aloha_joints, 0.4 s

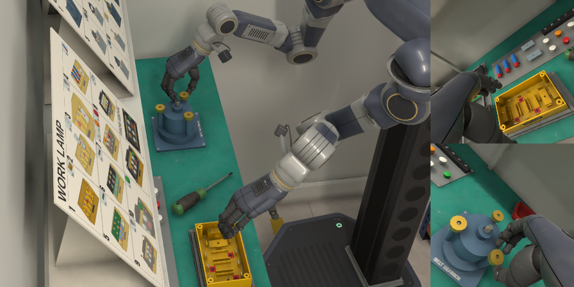R joints 77 25 -73 114 25 -82 5, 451 -260 880, 0 1 -100, 100 8 0, 24, tips 11 29 123, 24 70 125, 5 65 124, -11 43 56, -22 42 51. L joints -49 40 76 125 -18 -100 -44, 425 247 940, 0 0 -100, -100 0 0, 96, tips 15 12 123, 21 -106 124, 4 -106 125, -13 -107 122, -28 -104 102. Torso joints 580. Base. Camera 794 1168 2146, -21 -68 -70, -96 27 3
[-0.856, 0.691, 1.332, 2.178, -0.314, -1.744, -0.766, 1.00, 0.015, 0.012, 0.123, 0.021, -0.106, 0.124, 0.004, -0.106, 0.125, -0.013, -0.107, 0.122, -0.028, -0.104, 0.102, 1.338, 0.443, -1.280, 1.995, 0.439, -1.434, 0.081, 0.25, 0.011, 0.029, 0.123, 0.024, 0.070, 0.125, 0.005, 0.065, 0.124, -0.011, 0.043, 0.056, -0.022, 0.042, 0.051, 0.580, 0.000, 0.000, 0.000]

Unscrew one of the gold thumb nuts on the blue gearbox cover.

[-0.854, 0.692, 1.331, 2.174, -0.315, -1.742, -0.766, 1.00, 0.015, 0.012, 0.123, 0.021, -0.106, 0.124, 0.004, -0.106, 0.125, -0.013, -0.107, 0.122, -0.028, -0.104, 0.102, 0.858, 0.433, -1.143, 1.938, -0.182, -1.823, 1.045, 0.14, 0.014, 0.031, 0.123, 0.023, 0.073, 0.126, 0.006, 0.065, 0.124, -0.010, 0.043, 0.056, -0.022, 0.042, 0.051, 0.580, 0.000, 0.000, 0.000]
